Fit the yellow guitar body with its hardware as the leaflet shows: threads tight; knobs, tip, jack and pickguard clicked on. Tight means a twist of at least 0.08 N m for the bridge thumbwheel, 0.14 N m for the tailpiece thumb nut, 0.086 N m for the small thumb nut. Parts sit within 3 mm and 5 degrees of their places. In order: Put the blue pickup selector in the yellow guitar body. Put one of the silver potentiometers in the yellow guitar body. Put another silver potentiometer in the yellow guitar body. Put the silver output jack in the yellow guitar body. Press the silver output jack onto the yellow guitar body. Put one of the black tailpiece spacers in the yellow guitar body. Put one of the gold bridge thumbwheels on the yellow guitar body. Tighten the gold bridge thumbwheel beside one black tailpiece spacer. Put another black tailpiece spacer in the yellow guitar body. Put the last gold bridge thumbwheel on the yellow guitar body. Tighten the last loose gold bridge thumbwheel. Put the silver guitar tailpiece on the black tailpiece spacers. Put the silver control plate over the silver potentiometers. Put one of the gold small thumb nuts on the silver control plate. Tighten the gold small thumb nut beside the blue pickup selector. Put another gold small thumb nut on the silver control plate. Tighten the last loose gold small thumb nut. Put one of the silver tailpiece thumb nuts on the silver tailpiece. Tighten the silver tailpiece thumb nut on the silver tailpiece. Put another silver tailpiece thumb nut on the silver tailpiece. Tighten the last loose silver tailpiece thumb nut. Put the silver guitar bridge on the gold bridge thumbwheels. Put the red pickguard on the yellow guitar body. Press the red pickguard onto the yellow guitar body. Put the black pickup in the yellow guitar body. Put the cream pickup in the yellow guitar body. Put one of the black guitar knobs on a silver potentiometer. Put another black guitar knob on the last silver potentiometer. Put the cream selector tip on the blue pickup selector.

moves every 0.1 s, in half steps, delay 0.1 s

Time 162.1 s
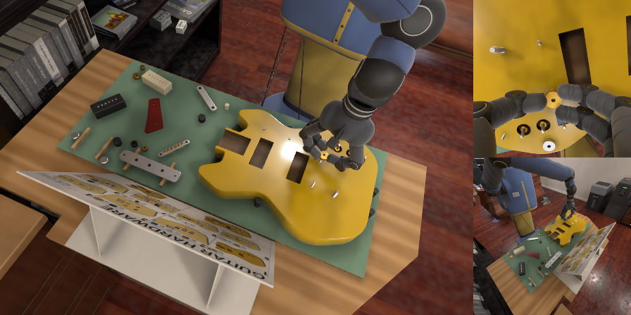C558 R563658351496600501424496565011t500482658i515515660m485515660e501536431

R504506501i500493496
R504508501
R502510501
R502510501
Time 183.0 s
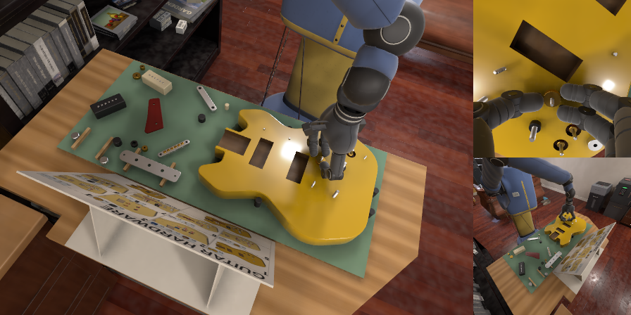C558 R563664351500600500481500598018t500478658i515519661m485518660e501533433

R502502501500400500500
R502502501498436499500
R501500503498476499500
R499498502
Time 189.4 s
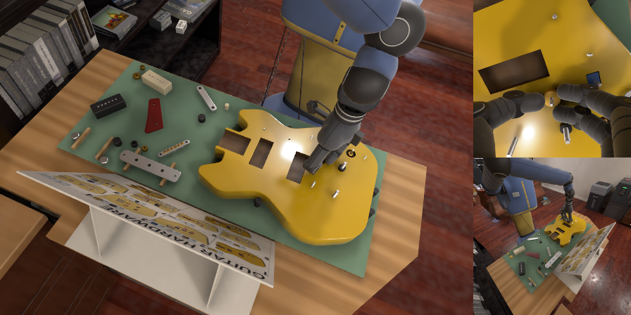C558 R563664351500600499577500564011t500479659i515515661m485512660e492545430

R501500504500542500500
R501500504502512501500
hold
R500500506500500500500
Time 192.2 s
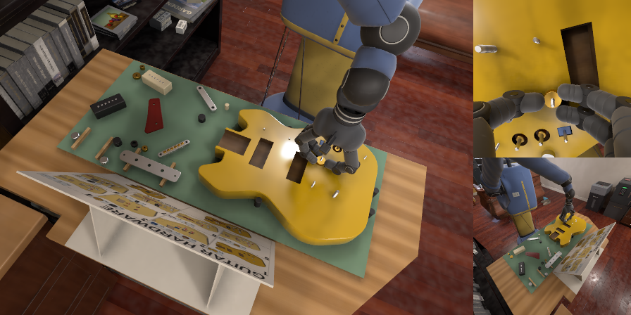C558 R563665351500600500424500565014t500479659i515515660m485515660e507527434

R504498501499504502500i500501500m500495500
R504498501500514500500i500499500m500501500
R502500501500528500500t500504498i500496498m500498498
R502500501500560500500t500506497i500494497m500496497
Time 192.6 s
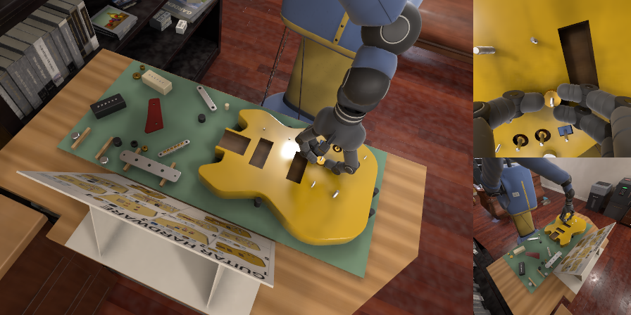C558 R563665351500600499427500569012t500479659i515515661m485513661e507527434

R502498501500592500500
R502498501500604500500e469542487
R502498501500606500500t500507497i500494497m500495497
R502498501500604500500i500493497
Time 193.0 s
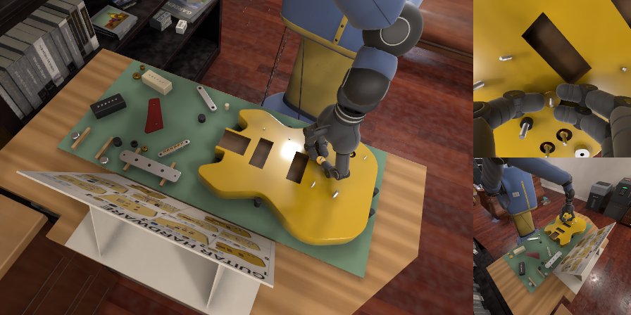C558 R563665351500600500476500597011t500480658i515514660m485513660e501534432

R499498502500604500500e472542488
R499498502500604500500m500494497
R499498502500604500500e475538491
R499498504498604499500
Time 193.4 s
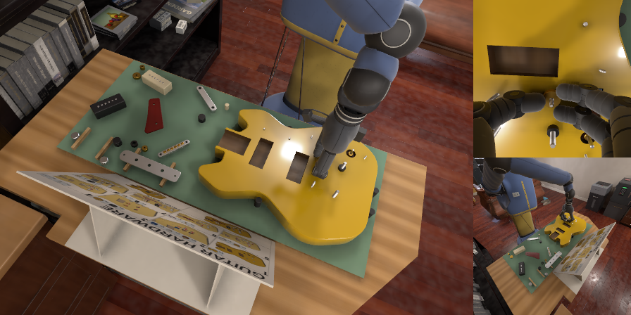C558 R563665351500600500541500591011t500480658i515514661m485513660e495542430

R499498504498604499500
R501498504500576500500
R501498504500536500500
hold
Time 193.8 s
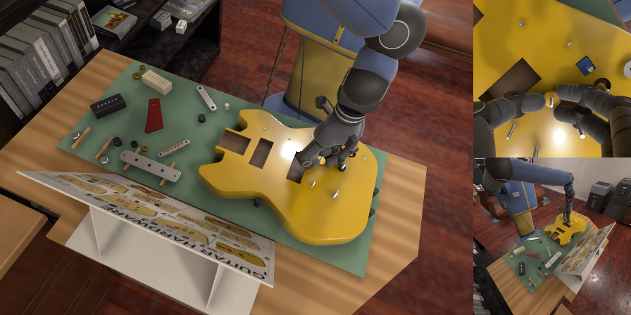C558 R563665351500600499594500535011t500480658i515514661m485513660e491549429

hold
Re502496501
R499498504500496500500t500503498i500497498m500497498e508488501
R499498502502488501500t500499500i500501500m500501500e512482502
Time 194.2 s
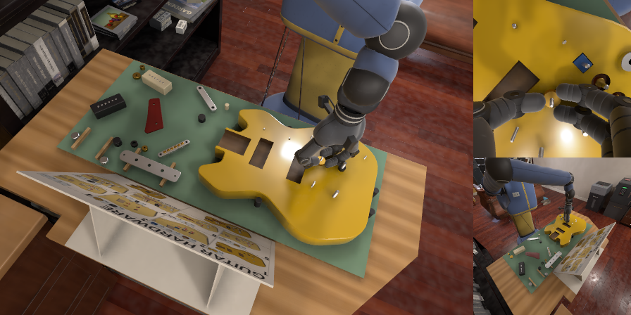C558 R563665351500600499595500531011t500480658i515514661m485513660e491549429

R499496502502454501500t500498500i500502500m500502500
R501494503500416500500t500496500i500503500m500503500e520466509
R501492503500398500500i500503500m500503500
R502492501500396500500t500499500
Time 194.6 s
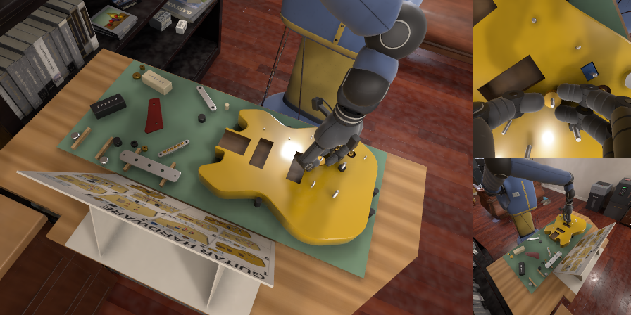C558 R563664351500600500581500559015t500478658i515516661m485515661e494544430

R502494501500394500500t500501500i500503500m500504500e526462509
R502496501500396500500t500502501
R502498501500394500500
R504500501500394500500i500500499e532464507
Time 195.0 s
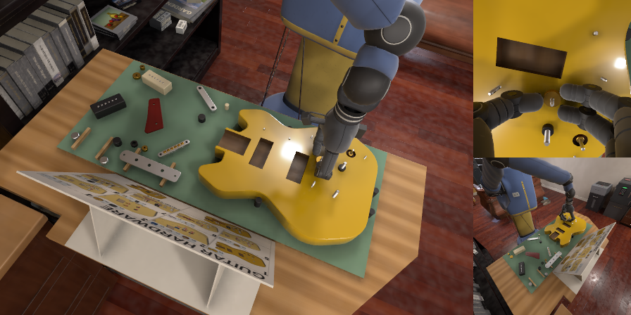C558 R563664351500600500517500598019t500478658i515519661m485519661e500535432

R504502501500396500500t500501500
R502500501500394500500
R502504501500402500500e533472508
R502502501500440500500m500499499
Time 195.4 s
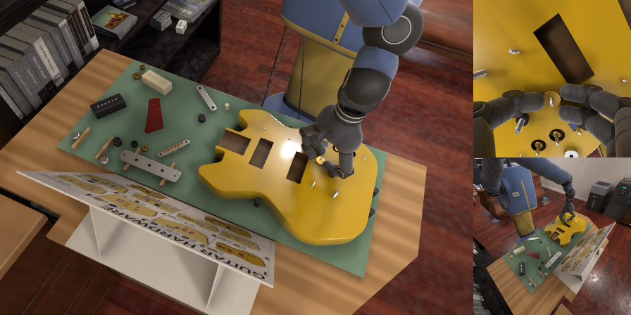C558 R563664351500600500452499588018t500479659i515519660m485520661e507527434

R502498501500478500500
hold
hold
hold
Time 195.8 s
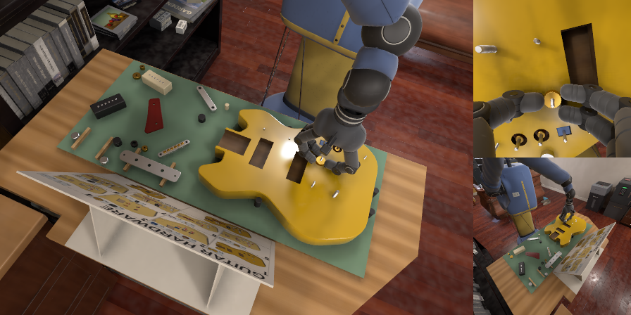C558 R563665351499600501423499564018t500479659i515519660m485519660e511524435

hold
R503500503
Rt500501499
R501498503
hold
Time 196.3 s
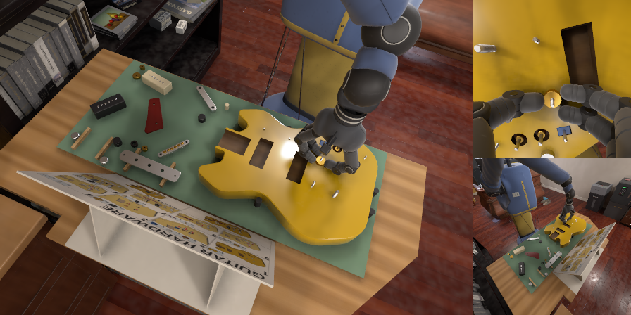C558 R563665351500600500424499564018t500479659i515519660m485519660e510524435

hold
Ri500499500
R501498503498500499500t500501500i500495500m500495500
R501498503498502499500t500501500
Rt500501500i500495500m500495500
R503498503500502500500t500501500i500495500m500495500
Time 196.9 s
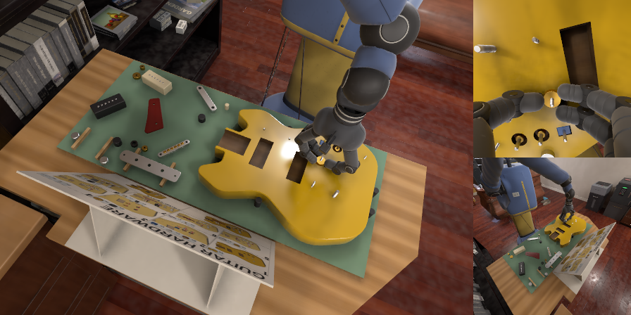C558 R563665351500600500424500565014t500479659i515515660m485515660e509524435

Ri500495500m500495500
R504500501500504500500t500500499i500499499m500495500
R504500501500514500500t500503498i500498498m500500499
R504500501500528500500t500505498i500497498m500499499
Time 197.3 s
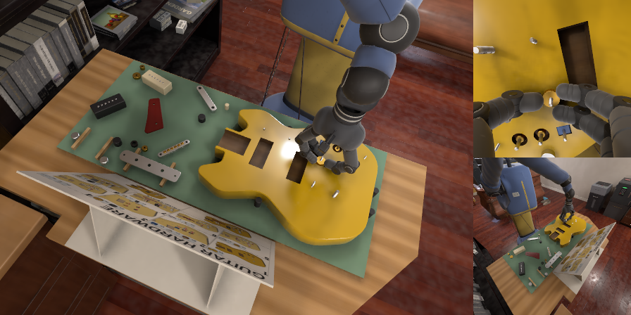C558 R563665352500600500426500567013t500478659i515514661m485511660e509524435

R504500501498560499500
R504500501498590499500m500498499e468536489
R502500501500604500500i500496498
R502500501501606498500
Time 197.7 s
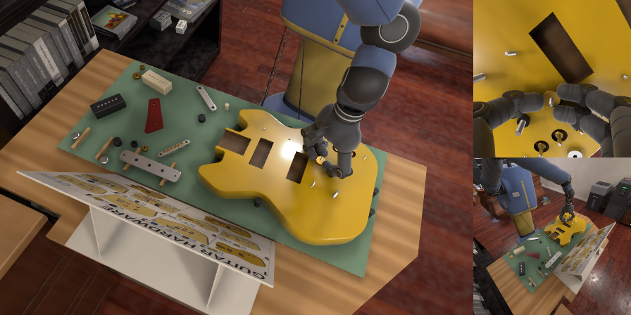C558 R563665351500600499466501594012t500479659i515515661m485512660e504529434

R502500501501606498500
R499500502500606500500e470542487
R499500502500604500500
R499500502500604500500
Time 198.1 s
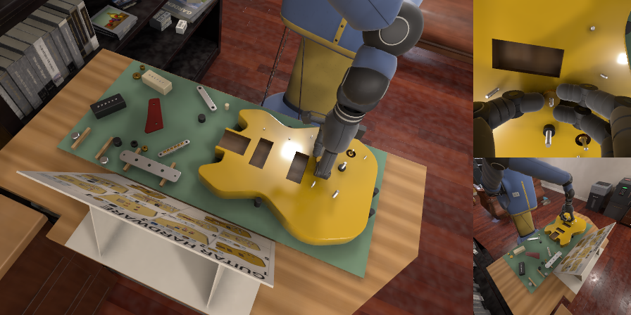C558 R563665351500600499540501591012t500479659i515515660m485512660e498537432

R499500504501606498500e474542489
R499500504501604498500
R499500504500578500500
R501500504500538500500
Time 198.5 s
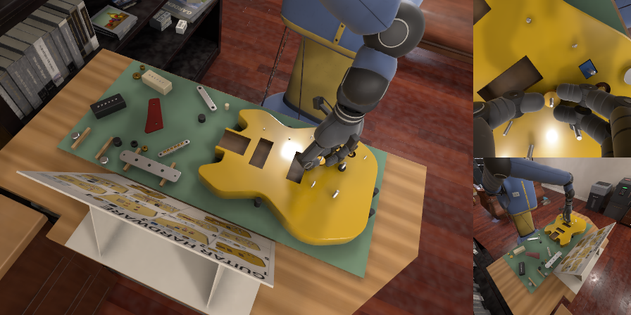C558 R563665351500600499592500540012t500479658i515515661m485513660e492545430

hold
hold
hold
R501500504502498501500t500502499i500498499m500498499
R499498504502490501500t500499500i500501500m500501500
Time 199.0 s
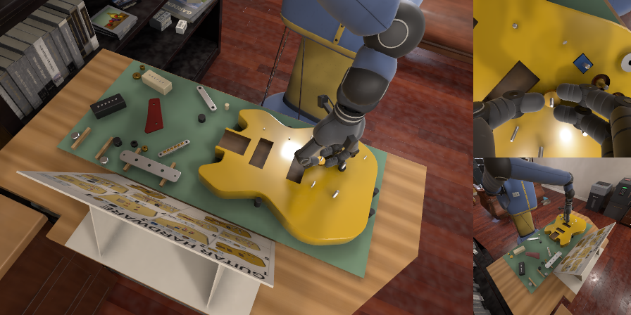C558 R563665351500600499595500532012t500479658i515515661m485513660e491547429

R499496502499454502500t500498500i500502500m500502500
R499494502499416502500t500497500i500503500m500503500e521468507
R501492503501398503500m500503500
R501492503502396501500t500501500i500502500
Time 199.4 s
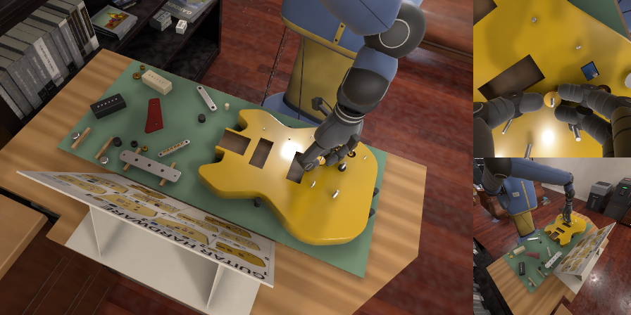C558 R563664351500600500581500559016t500477658i515517661m485515660e494544430

R502494501500394500500i500502500m500502500e526462509
R502498501500394500500m500503500
R504498501500394500500t500501500
R504500501500396500500t500501500i500500499e532466507
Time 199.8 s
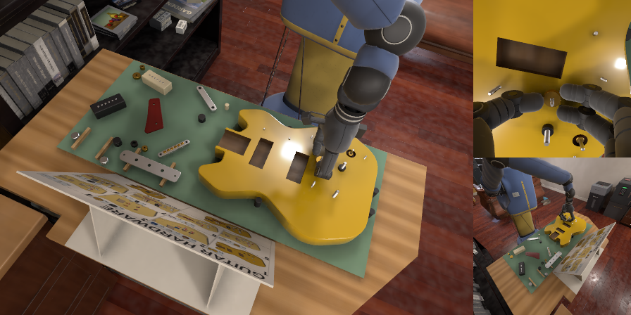C558 R563664351499600500517500599018t500478658i515519661m485518660e500535432

R502502501500394500500
R502502501500394500500
R502502501500402500500
R502502501500440500500
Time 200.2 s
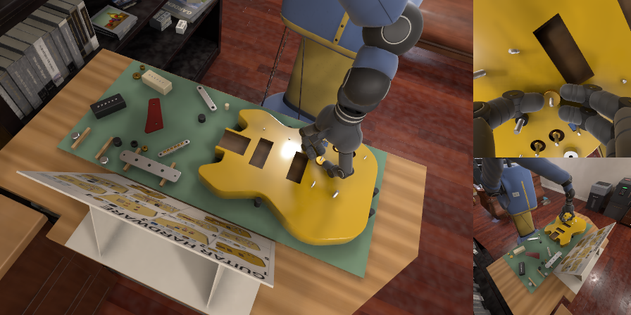C558 R563665351499600500443499582018t500479658i515519660m485519660e507527434

hold
hold
R501498503i500499500m500499499
Ri500495500m500495500e503500499
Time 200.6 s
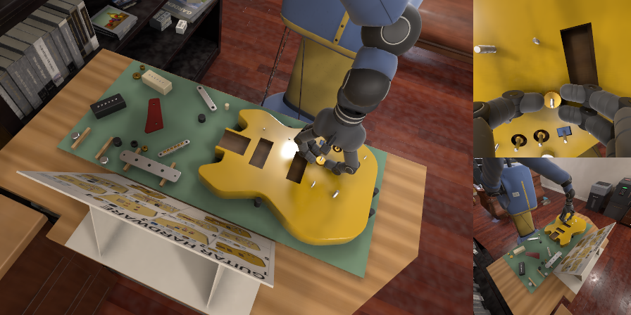C558 R563665351499600500424500565018t500479658i515519660m485519660e509525435

R503498503500502500500
Ri500495500m500495500
R504500501500502500500i500495500m500495500
Ri500495500m500495500
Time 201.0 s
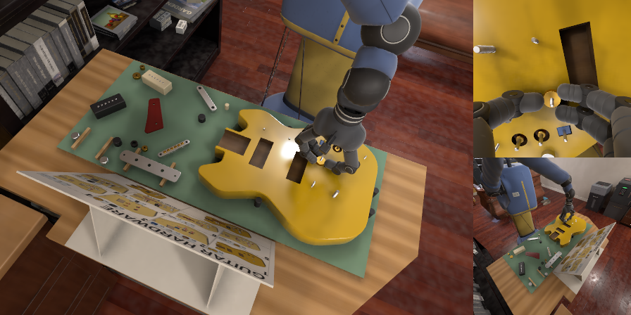C558 R563665351499600500424500565014t500478659i515515660m485514660e510524435

R504500501498504499500i500499500m500500499
R504500501498514499500t500504498i500498498m500498498
R504500501500526500500
R504500501501550498500t500505498i500496498m500497499
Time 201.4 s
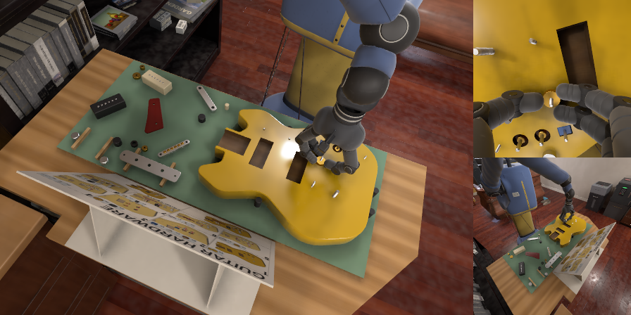C558 R563665351500600499427500569013t500478659i515514661m485513660e509525435

R504500501501572498500
R504500501500582500500t500504499e474534489
R504498501500584500500
R504498501500586500500
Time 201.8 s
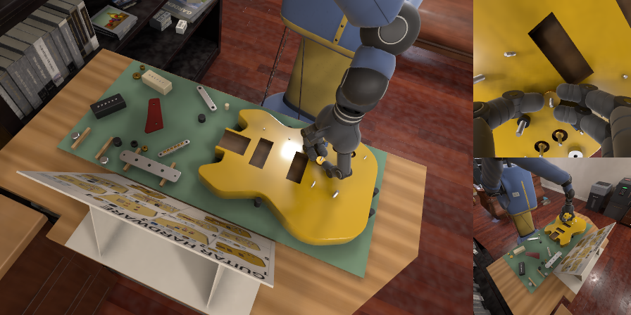C558 R563665351500600500465501594012t500479658i515514660m485513660e504530434

R502500501500580500500
R502500501500550500500
R501500503500518500500
hold
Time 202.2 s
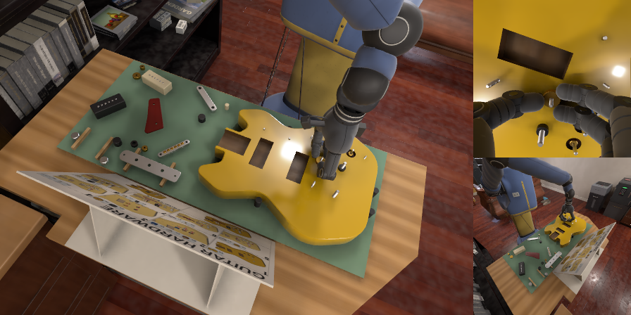C558 R563665351500600499516501599012t500479659i515514661m485512660e498536432

hold
R502498501502502501500
hold
R501498498
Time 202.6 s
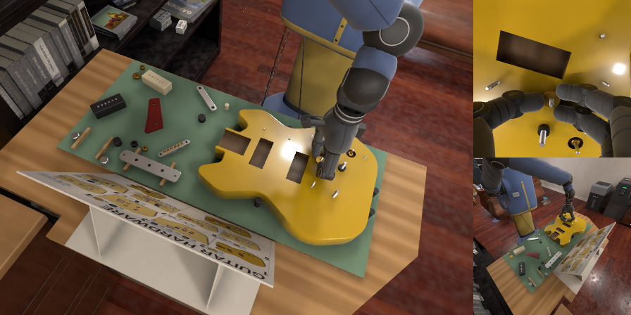C558 R563665351500600500518500598012t500479659i515514661m485513660e499536432

R501498498499504502500
R500498500499516502500e501504496
R500498500500528500500
R500498500500536500500
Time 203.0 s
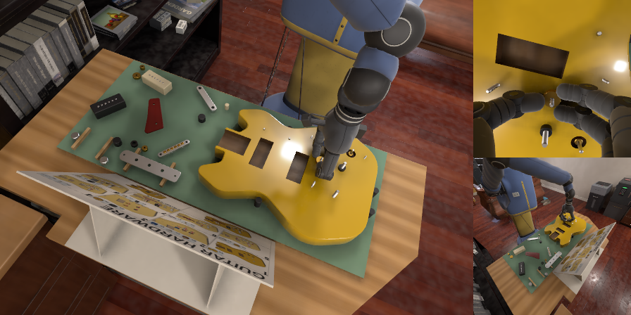C558 R563665351499600500526500597012t500479659i515515661m485513660e499537432

R500500500500536500500
R500500500500536500500
R500500500500536500500
R500500500499538502500e493514495
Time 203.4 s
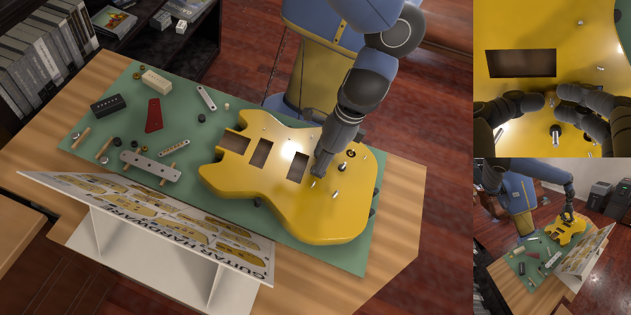C558 R563665351500600500550500587012t500479659i515515661m485513660e497540431

R500500500499538502500
R500500500500536500500
R500500500500536500500
R500500500500536500500
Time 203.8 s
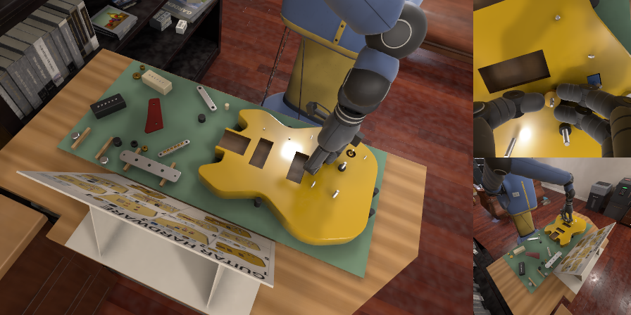C558 R563665351500600500571500571012t500479659i515515661m485513660e495542430

R500500500500536500500
R499500502500536500500e492512497
R499500502500538500500
R499500502499538502500
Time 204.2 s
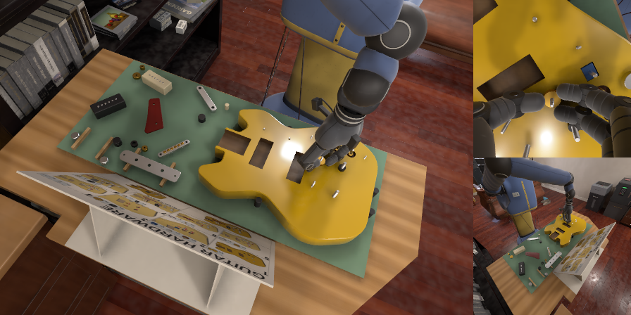C558 R563665351500600500587500550012t500480659i515515661m485513661e494545429

R499500502499534502500
R499500502500522500500
hold
hold
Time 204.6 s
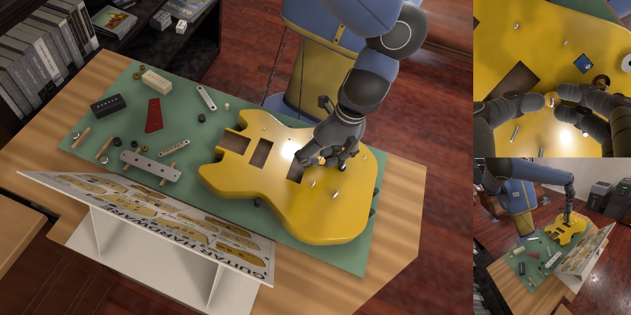C558 R563665351500600500595500531012t500480659i515515661m485514661e493547429

R500498500499498502500t500502500i500496498m500497499
R502498501497488501500t500501500i500499500m500499500
R502496501498454499500t500499500i500501500m500501500
R500494500500418500500t500498500i500502500m500503500e514472507
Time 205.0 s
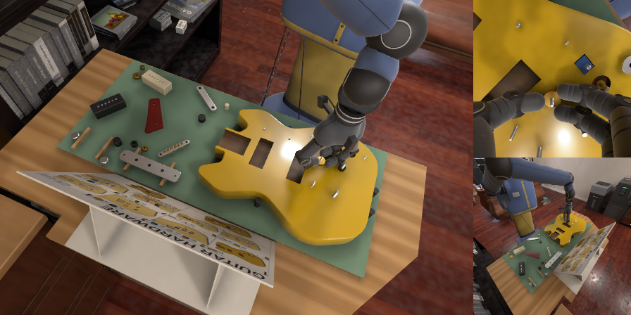C558 R563664351499600500593501538012t500479659i515515661m485513661e493547429

R500492500500398500500t500496500i500503500m500504500
R504492501499394502500t500498500
R502494501499394502500t500501500i500503500m500504500e528460510
R504496501500394500500i500502499
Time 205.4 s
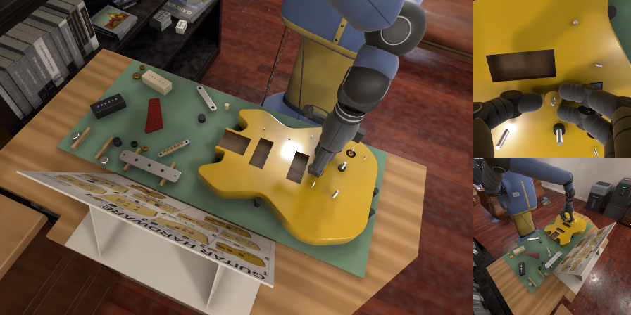C558 R563664351499600499545501589019t500477659i515518661m485517661e496540431

R502496501500394500500t500502500m500501499
R502500501500396500500m500500499e534466506
R504502501499396502500
R504502501499396502500
